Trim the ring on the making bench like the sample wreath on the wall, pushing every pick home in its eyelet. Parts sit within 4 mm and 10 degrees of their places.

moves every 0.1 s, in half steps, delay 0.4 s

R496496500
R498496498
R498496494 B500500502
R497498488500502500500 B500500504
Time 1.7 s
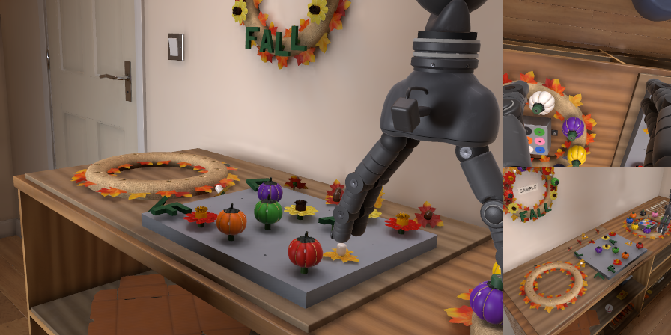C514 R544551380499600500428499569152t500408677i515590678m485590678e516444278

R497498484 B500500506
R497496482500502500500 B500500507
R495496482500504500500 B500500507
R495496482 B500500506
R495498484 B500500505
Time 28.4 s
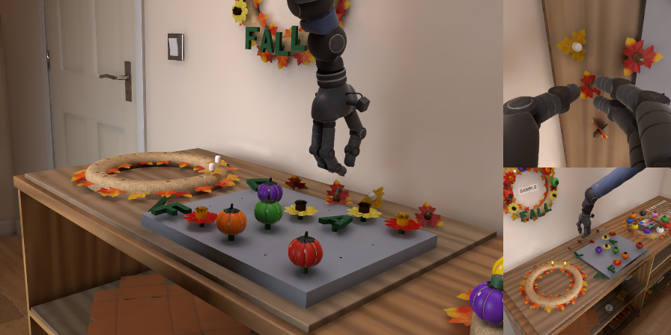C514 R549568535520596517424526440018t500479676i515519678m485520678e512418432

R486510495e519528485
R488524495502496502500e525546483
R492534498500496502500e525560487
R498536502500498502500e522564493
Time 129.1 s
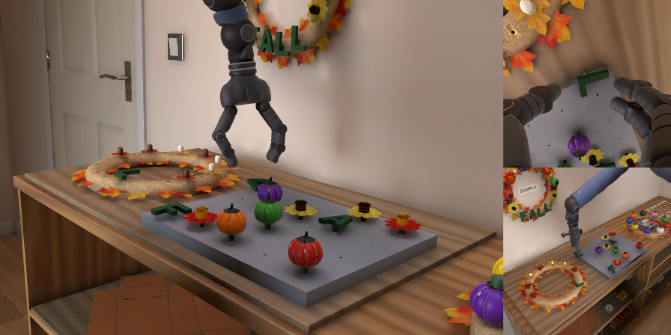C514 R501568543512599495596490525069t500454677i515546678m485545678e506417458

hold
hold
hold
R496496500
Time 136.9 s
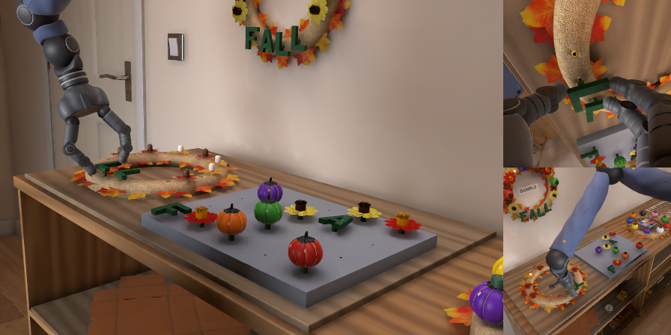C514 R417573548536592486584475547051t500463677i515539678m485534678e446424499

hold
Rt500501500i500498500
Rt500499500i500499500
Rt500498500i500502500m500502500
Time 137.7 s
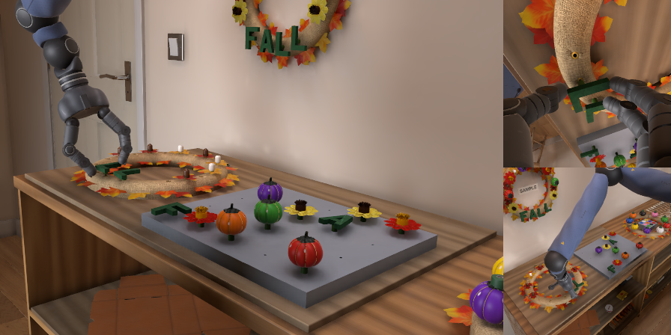C514 R417573548536592485584474547052t500462677i515539678m485534678e445425500

hold
hold
hold
R498488498
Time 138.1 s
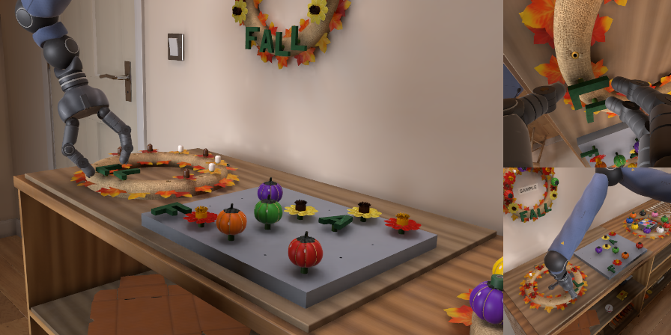C514 R417573548536592485584474547061t500458677i515543678m485539678e445425500

R498470498
R498458498
R498460498
R506470504
R525484515
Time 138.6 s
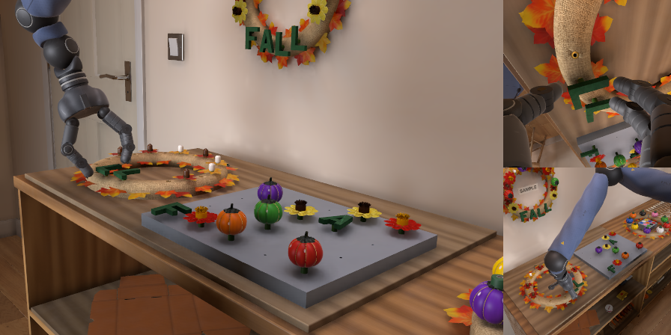C514 R417573548536592485584474548066t500455677i515545678m485543678e446424500

R537496522
R537502522
R525506517
R510514508
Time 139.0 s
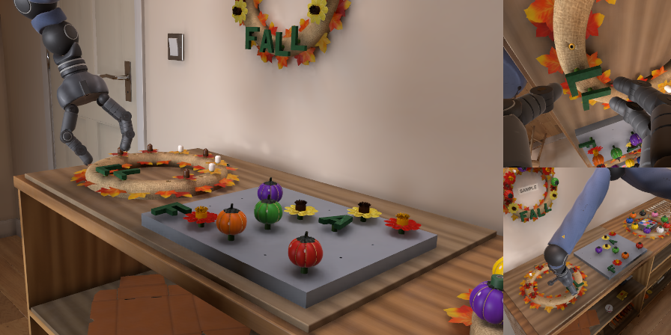C514 R418565549536592486584474548066t500455677i515545678m485543678e446419498

R500518500
R498518498
R500518498t500499500
R502522498m500501500
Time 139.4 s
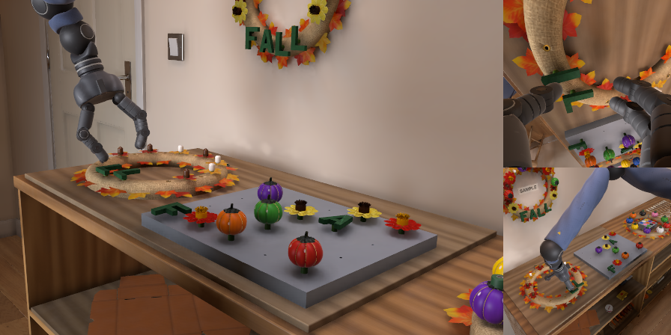C514 R425566553536592485584475548067t500455677i515545678m485543678e449420497

R502522500t500497501
Rt500496502
Rt500495502
Rt500494502
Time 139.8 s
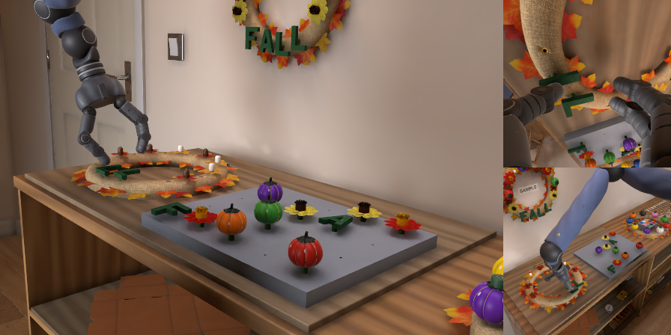C514 R425568553535592485584476548065t500457676i515545678m485543678e449422498

hold
R500512500t500503502i500495500m500495501
R498500500
R498488500t500504501i500495500m500495500
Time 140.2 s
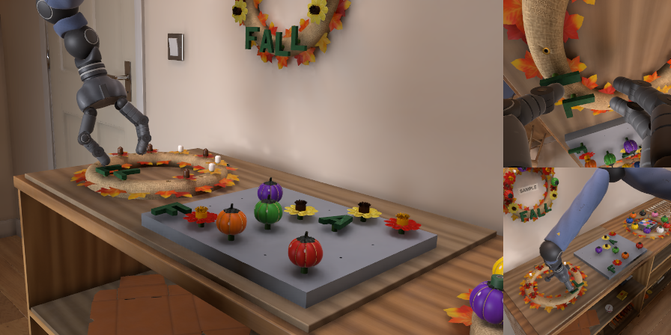C514 R425569553533593484585478548064t500457675i515545678m485544678e450423498

R498476498t500505500i500494500m500495500
R500462490t500505500i500494500m500495500
R507454478502498500500t500504499i500497499m500497499
R522454457500496504500t500511497i500493498m500492498
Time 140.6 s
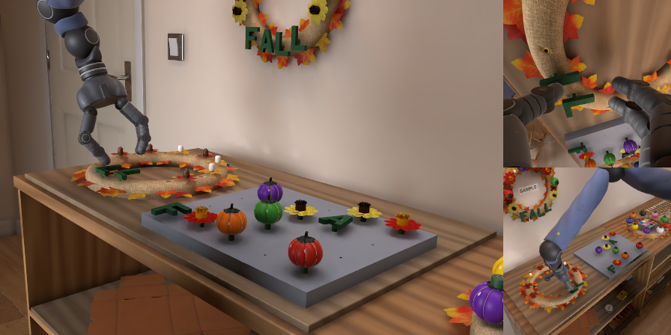C514 R425568554534593484585478548061t500457677i515542678m485541678e450422498

R539460430498494506500t500501500i500499500m500499500
R554468409496494508500t500498501
R563478395495492512500
R567486389493490512500e608470423
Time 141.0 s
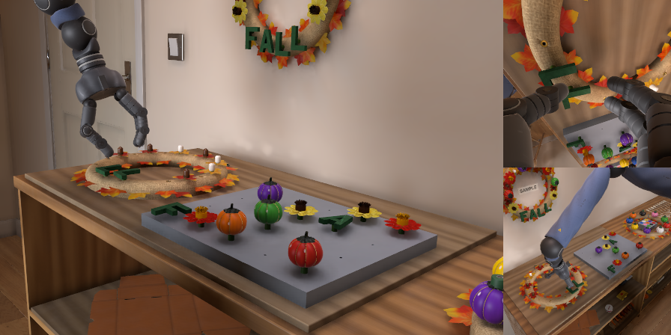C514 R427562552536592486584475548050t500463677i515536678m485536678e451416495

R566494385493488514500e606478419
R565502387495488514500
R567510387495488514500
R567518387495490512500
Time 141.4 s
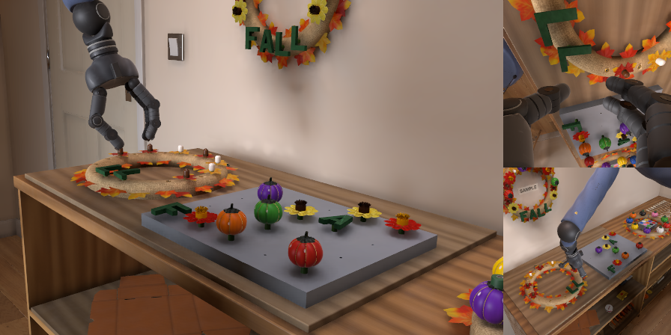C514 R437555534531594487583481553047t500465677i515535678m485534678e471407483

R561524393495490512500
R554532407494492510500e588536418
R540540426496494508500e583562430
R528544449498496506500e560560453
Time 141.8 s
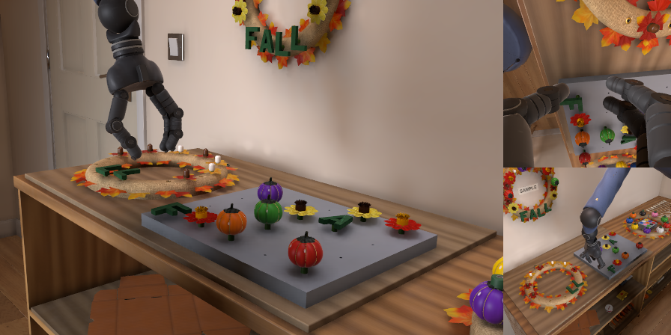C514 R452556510522596486579491561048t500464677i515535678m485534678e494403463

R515540471498496504500e531544480
R505528488e514528495
Re506516500
R498500498
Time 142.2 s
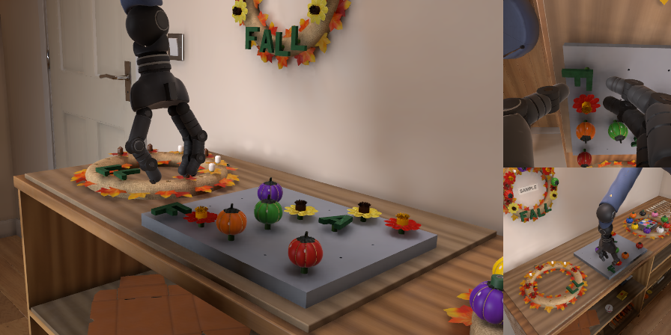C514 R464563490515598485575498566048t500464677i515535678m485534678e513410446

hold
hold
hold
R498512498504498500500e521534487
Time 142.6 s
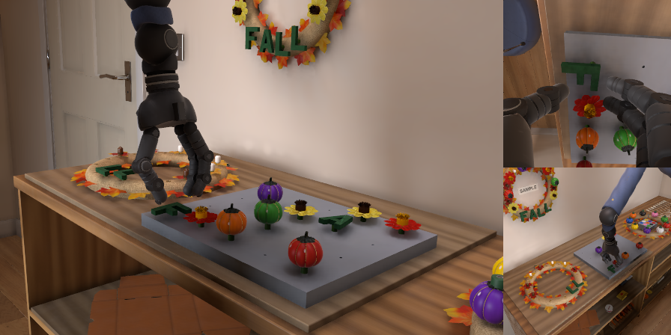C514 R466569486514598484574500567048t500464677i515535678m485534678e517416443

R498526496508498502500e537564474
R500532496506498502500e531556478
R500530498504498500500e518538491
R496522500e508524500
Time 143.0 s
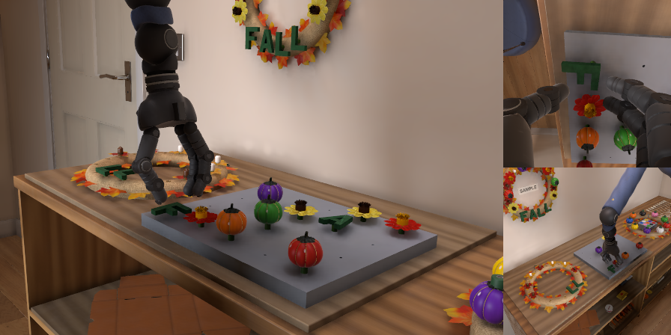C514 R466569486514598485574500567048t500464677i515535678m485534678e517416443

R496512498e504512500
R496504500
hold
hold
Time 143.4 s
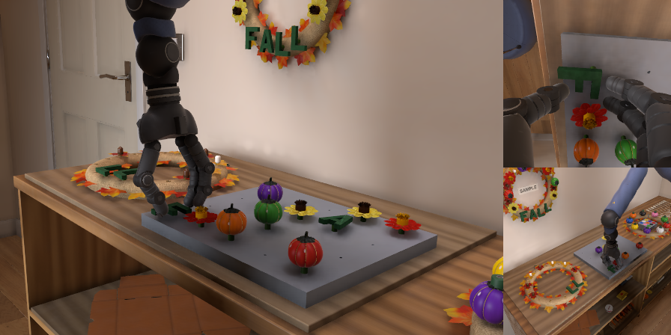C514 R467576486513599489573498568048t500464677i515535678m485534678e522426440

hold
Rt500505500i500495500m500495500
hold
R498498498t500505500i500495500m500495500
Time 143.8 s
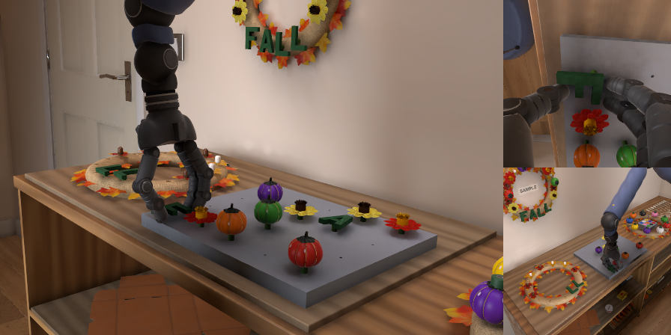C514 R466578486513598489573498568048t500464677i515535678m485534678e522427441

Rt500501500i500495500m500495500
Rt500502500i500499500m500499500
Rt500506498i500497499m500497499
Rt500507498i500496499m500497499
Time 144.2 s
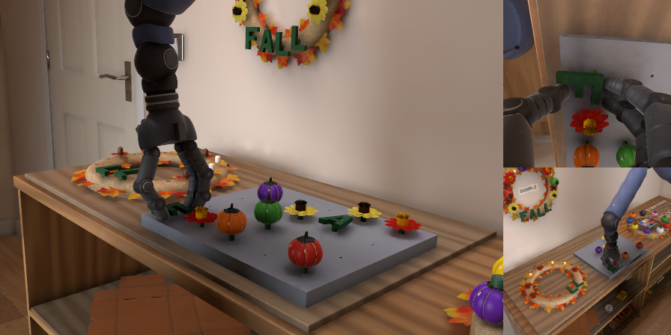C514 R466578486513599489573498568042t500467677i515532678m485531678e522427441

hold
R498492498
R498482498m500497500
R496470500t500501500i500498500m500499500
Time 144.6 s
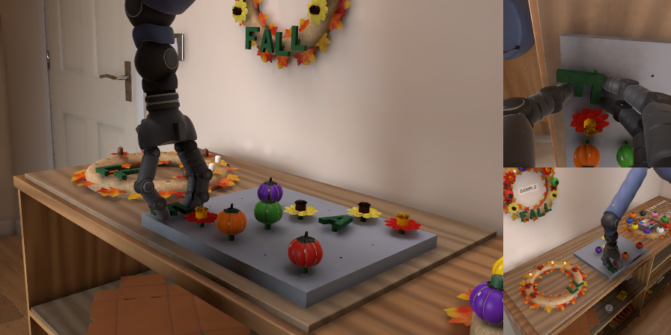C514 R466578486513599489573498568036t500469677i515529678m485528678e522427441

R496462500
R490456506t500502500m500499500
R483452519
R468454542m500498500
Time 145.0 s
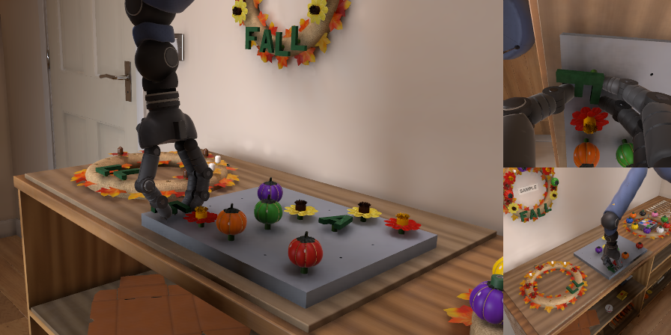C514 R467576486513599489573498568032t500472676i515528678m485526678e522426440

R447460569e457476556
R430466592498500500500i500497499e438482581
R421472606e426490592
R419480610e422500592
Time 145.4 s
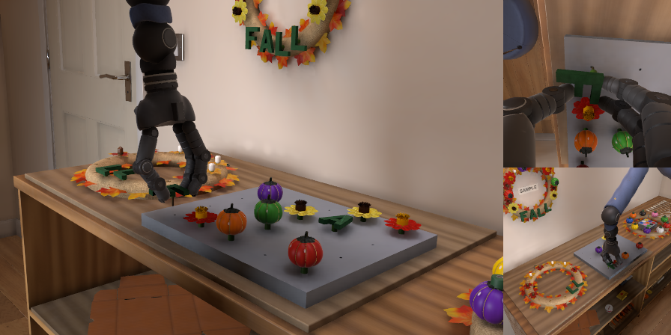C514 R465568488513599489573497569032t500472676i515528678m485527678e521421439

R421484610500502500500e416504590
R421488610498502500500e414512588
R417492612i500498500
R417498610500500498500t500503499m500498499
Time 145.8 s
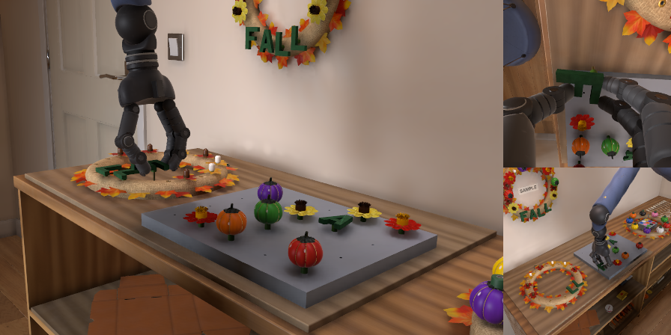C514 R452561506513598488573498569032t500472676i515527678m485526678e508416455

R419502610t500504499
R419506608i500496499m500497499
R423510606500500500500t500504499
R429514598e383518564
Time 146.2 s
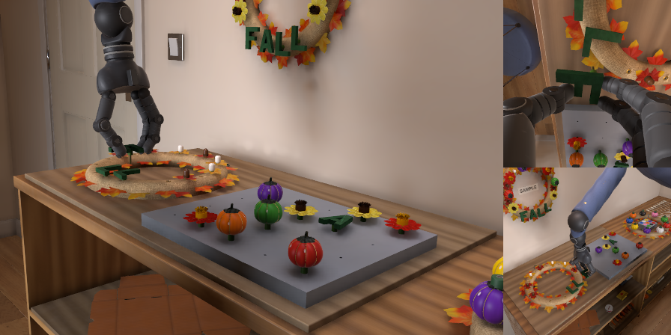C514 R435559530513598486573500568032t500472676i515527678m485526678e489418475

R440520583e384504552
R453520562e414516538
R472524539
R487522521
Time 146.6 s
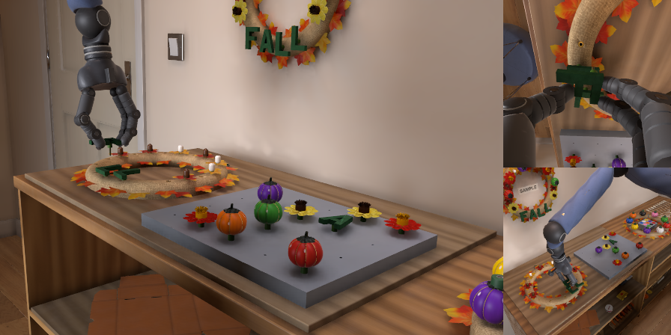C514 R418560554513598484574501568031t500472676i515527678m485526678e466424491

Ri500497499
Rt500502500i500498500m500498500
hold
R498498498
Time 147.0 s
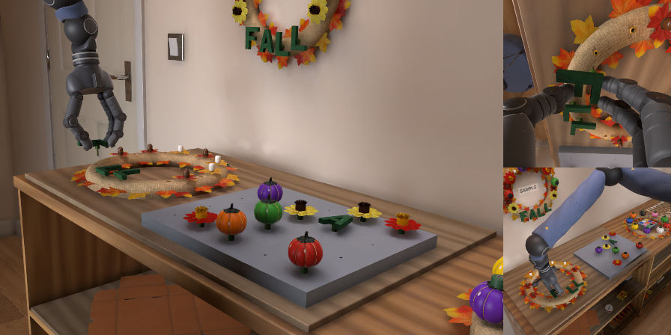C514 R408566568514598484574501568031t500472676i515527678m485526678e448426500

Rt500504499i500497499
R498498498500500498500
R500498498t500503499
hold
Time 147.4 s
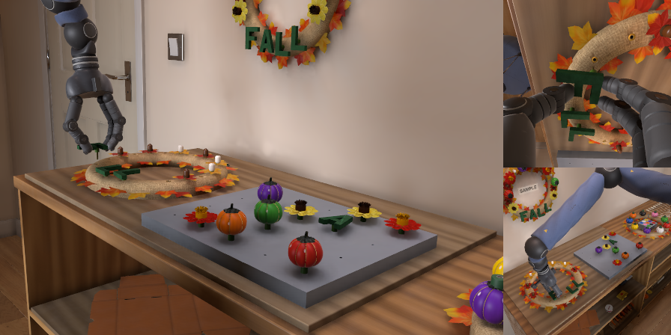C514 R407567569514598485574500568032t500472676i515527678m485526678e447427500

hold
R498498498
hold
hold
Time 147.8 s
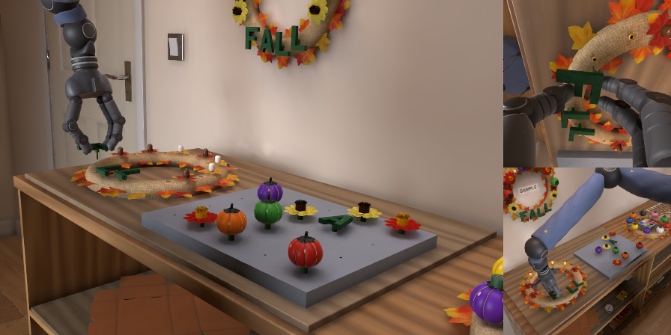C514 R407567569514598485574500568032t500472676i515527678m485526678e447427500

R494502504500496500500
R491508510498494498500
R491506510498494498500
R492504506
R498502500
R500506496
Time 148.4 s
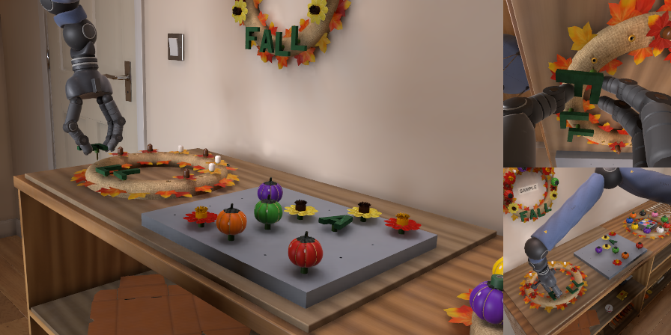C514 R407568569514598485572500569032t500472676i515527678m485526678e446428500

R502506496
R502508496
R500510498
R498510498
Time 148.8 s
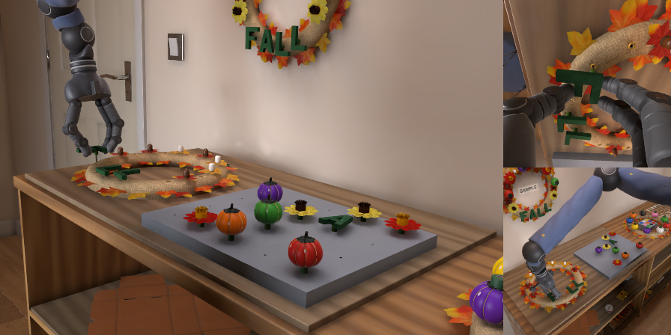C514 R406570571515598484571500570032t500472676i515527678m485526678e443429502

R498506498
hold
hold
hold
